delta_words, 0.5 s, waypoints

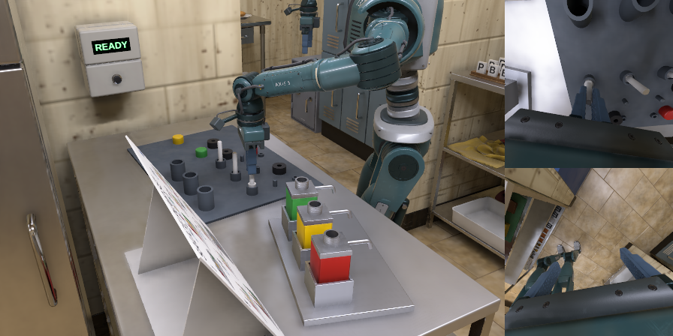R 208 387 1826, 0 100 0, 25 0 97, 110. L -15 513 1025, 0 100 0, -18 0 98, 11. Base. Camera 1475, -1 45 89, 100 2 0

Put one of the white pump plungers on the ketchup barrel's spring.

R right 0 L right 18 up 81 near 53 close 3 B500500500
